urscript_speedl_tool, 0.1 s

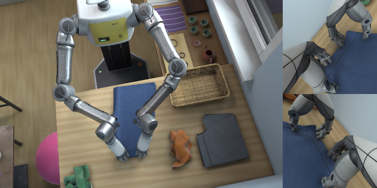R -172 1515 245, 0 100 -1, 63 -1 -78, 58, tips 13 14 133, 25 88 135, 6 88 136, -11 88 131. L -54 1514 266, 0 100 -2, 31 2 95, 57, tips 13 -14 134, 25 -88 136, 7 -87 135, -11 -88 131. Base. Camera 1534, -3 92 38, 100 4 0

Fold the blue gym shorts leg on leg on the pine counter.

speedl(in_tool([0.001, -0.008, 0.004, 0.00, 0.00, 0.00]), a=5) # right
rq_move(120) # right
set_thumb([0.000, 0.046, 0.004]) # right
set_index([0.000, -0.016, 0.000]) # right
set_middle([-0.008, -0.013, -0.005]) # right
set_ring([0.000, -0.029, 0.000]) # right
speedl(in_tool([-0.002, 0.009, 0.002, 0.00, 0.00, 0.00]), a=5) # left
rq_move(119) # left
set_thumb([-0.002, -0.039, -0.005]) # left
set_index([-0.001, 0.017, -0.001]) # left
set_middle([-0.005, 0.021, -0.002]) # left
set_ring([0.000, 0.029, 0.000]) # left
set_base([0.000, 0.000, 0.00])
